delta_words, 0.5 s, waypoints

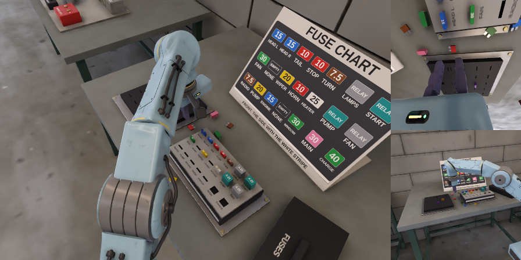R -13 512 473, 11 99 -2, -77 8 -63, 24. Base. Camera 585, 1 78 63, 100 -2 0

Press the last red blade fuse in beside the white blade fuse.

R right 2 down 30 away 11 tipaway 1 cw 8 tipleft 7 B500500500
